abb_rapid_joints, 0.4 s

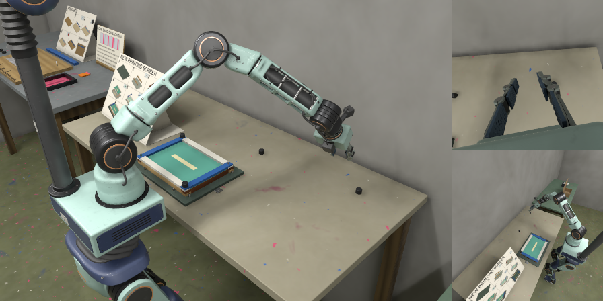R joints 16 49 -30 84 78 50 -99, 670 -286 141, 62 16 -77, 24 -97 -1, 46. Torso joints 392. Base. Camera -372 -919 879, 56 65 -52, 74 -67 -4
MoveAbsJ [16.0,48.6,-30.0,84.0,77.9,50.1,-99.2], vmax, fine, tool0;
g_MoveTo 46.4;
Set_torso [392.4];
Set_base [0.0,0.0,0.0];

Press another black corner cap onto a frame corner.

MoveAbsJ [24.0,59.6,-29.2,70.0,78.2,54.4,-99.7], vmax, fine, tool0;
Set_torso [393.6];
Set_base [0.0,0.1,0.0];
